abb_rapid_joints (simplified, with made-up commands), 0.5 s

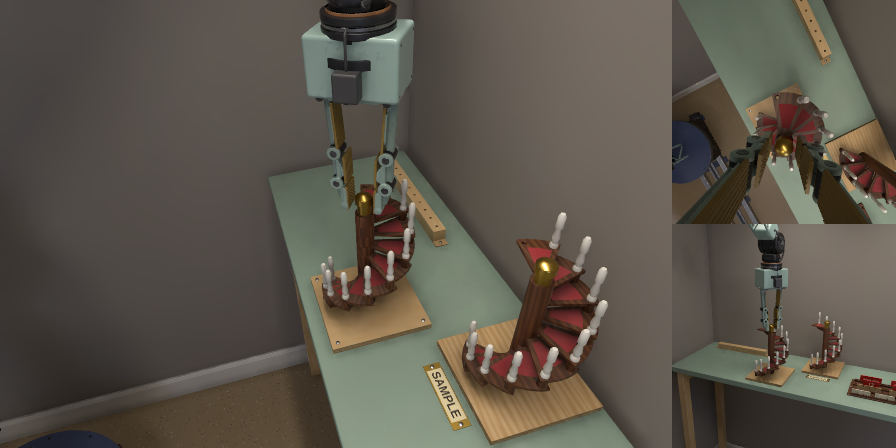R joints 5 43 92 0 45 -59, 865 -75 249, 0 0 -100, 81 -58 0, 38. Torso joints 270. Base. Camera 696 -617 652, 17 76 -63, 96 -27 -7
MoveAbsJ [5.1,43.1,92.4,-0.1,44.5,-59.4], v10, fine, tool0;
g_MoveTo 37.7;
Set_torso [270.2];
Set_base [0.0,0.0,0.0];

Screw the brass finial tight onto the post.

MoveAbsJ [5.1,43.1,92.5,-0.2,44.4,-105.8], v10, fine, tool0;
Set_base [0.0,0.1,0.0];
